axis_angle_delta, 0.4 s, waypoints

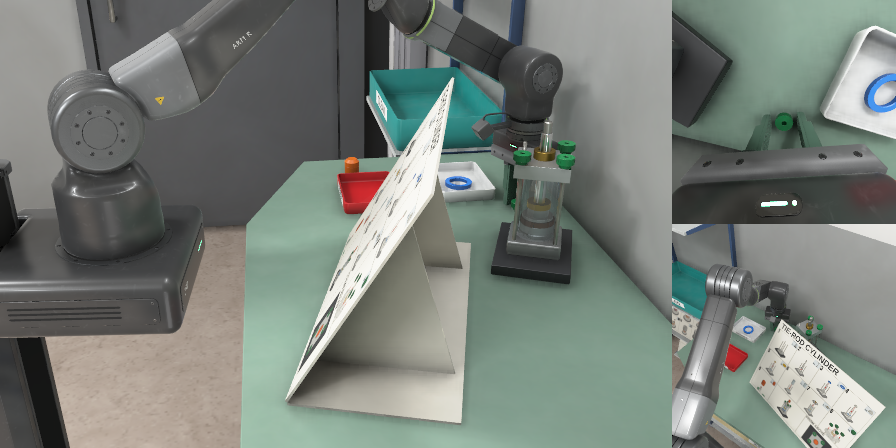R 704 180 14, 0 0 -100, -46 89 0, 36. Base. Camera 373 -956 531, 1 90 -44, 100 -2 -2

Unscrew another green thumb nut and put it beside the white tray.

position: 0.0 0.0 0.5; rotation: -0.53 -0.65 0.54 0.2; gripper: 3.6
base: 0.0 0.0 0.0
